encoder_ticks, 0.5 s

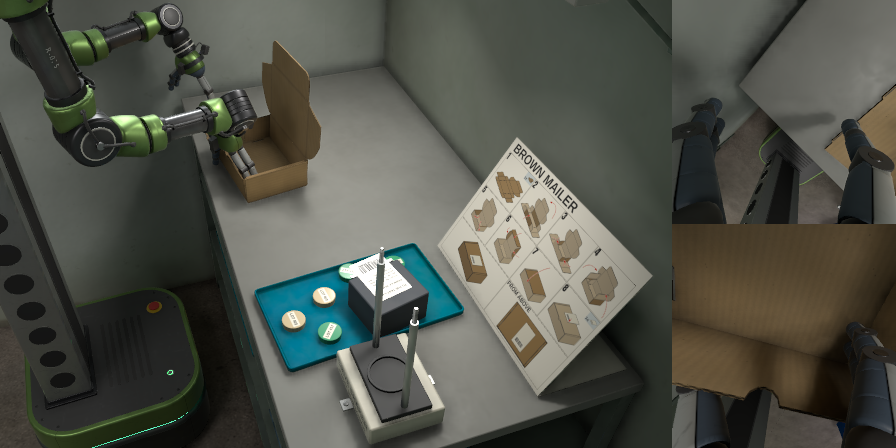R joints -19 1 82 41 -84 76, 428 -18 818, 10 6 -99, 44 -90 -1, 126, tips 0 -74 146, 12 75 147, -12 75 146. L joints 24 -10 100 28 -79 97, 406 344 851, -1 21 -98, 59 -78 -18, 126, tips 0 75 145, 12 -74 147, -12 -74 146. Torso joints 751. Base. Camera 175 -1364 1814, 28 70 -66, 93 -37 0
1828,2060,2977,2517,1091,2908,126,0,-74,146,12,75,147,-12,75,146,2326,1935,3187,2370,1155,3149,126,0,75,145,12,-74,147,-12,-74,146,751,0,0,2048

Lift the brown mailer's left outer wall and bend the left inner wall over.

1864,2071,2915,2580,1083,2844,118,0,-75,146,12,75,146,-12,31,154,2298,1937,3142,2368,1205,3154,126,0,75,145,12,-74,146,-12,-74,146,750,0,0,2048
